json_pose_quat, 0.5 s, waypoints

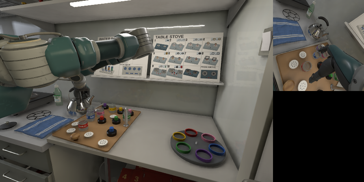R 409 20 1025, 0 0 -100, 84 55 -1, 96, tips 15 -12 123, 23 106 124, 6 106 125, -10 40 67, -21 39 60. Base. Camera -174 -502 1303, 92 29 -27, 31 -95 0
{"arm": {"position": [0.409, 0.020, 1.025], "rotation": [0.001, -0.475, -0.880, 0.003], "gripper": 0.096, "thumb": [0.015, -0.012, 0.123], "index": [0.023, 0.106, 0.124], "middle": [0.006, 0.106, 0.125], "ring": [-0.010, 0.040, 0.067], "little": [-0.021, 0.039, 0.060]}, "base": [0.000, 0.000, 0.000]}

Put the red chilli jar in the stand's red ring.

{"arm": {"position": [0.409, 0.020, 0.981], "rotation": [0.002, -0.517, -0.856, 0.002], "gripper": 0.074, "thumb": [0.015, 0.003, 0.124], "index": [0.024, 0.087, 0.125], "middle": [0.006, 0.091, 0.125], "little": [-0.021, 0.038, 0.060]}, "base": [-0.001, -0.001, 0.000]}
